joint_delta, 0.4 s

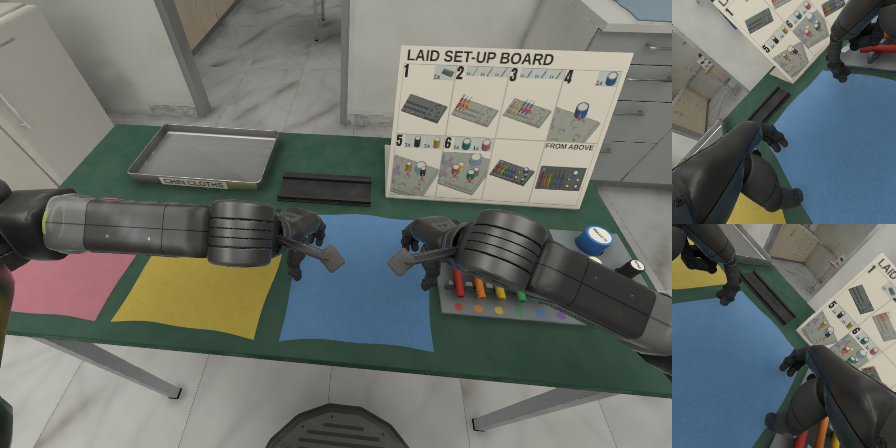R joints 50 41 -59 133 33 -91 57, 390 -107 42, 0 0 -100, 96 27 0, 63, tips 15 8 125, 24 86 125, 6 86 126, -10 41 66, -22 39 59. L joints 77 44 -89 133 38 -80 77, 388 93 42, 0 -1 -100, -97 26 0, 64, tips 15 -8 125, 24 -87 125, 6 -87 125, -10 -40 66, -21 -40 59. Torso joints 282. Base. Head 6 49. Camera 93 8 516, 62 6 -78, 10 -100 0

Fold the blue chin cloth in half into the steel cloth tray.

R496500498500494500504501t500500500i500500500m500500500l500500500 L496500498499495502501501t500500500i500500500m500500500l500500500 B500500500 E501500
